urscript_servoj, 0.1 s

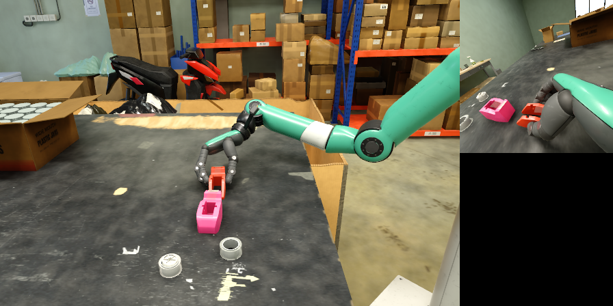R joints 69 32 71 55 -82 -8, 525 -520 34, 50 56 -66, 74 -67 0, 42, tips 22 25 153, 30 88 155, 6 88 155. Camera 1040 174 508, -58 -70 -42, -76 65 -4
servoj([1.1991, 0.5540, 1.2315, 0.9563, -1.4229, -0.1317])
rq_move(164)
set_thumb([0.022, 0.025, 0.153])
set_index([0.030, 0.088, 0.155])
set_middle([0.006, 0.088, 0.155])

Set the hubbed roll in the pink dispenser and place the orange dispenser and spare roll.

servoj([1.1984, 0.5533, 1.2336, 0.9529, -1.4213, -0.1304])
rq_move(195)
set_thumb([0.022, 0.031, 0.152])
set_index([0.030, 0.083, 0.154])
set_middle([0.006, 0.086, 0.154])
